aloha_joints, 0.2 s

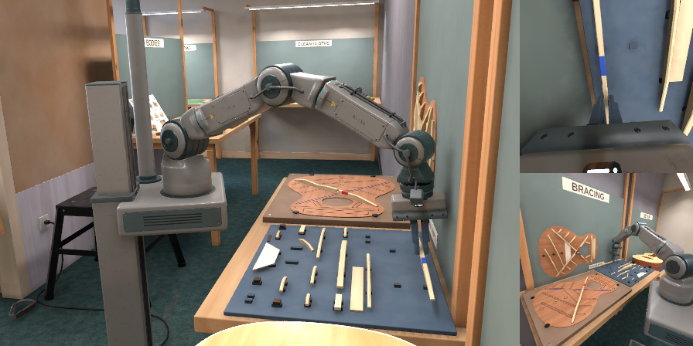R joints 43 60 2 58 1 57 -114, 582 -463 61, 11 -3 -99, -94 33 -11, 7. Torso joints 564. Base. Camera 134 -1399 482, 10 97 -24, 99 -11 -3
[0.758, 1.046, 0.039, 1.008, 0.016, 0.987, -1.984, 0.06, 0.564, 0.000, 0.000, 0.000]

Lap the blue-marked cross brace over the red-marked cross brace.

[0.716, 0.955, 0.023, 1.113, 0.019, 0.977, -1.898, 0.00, 0.564, 0.000, 0.000, 0.000]
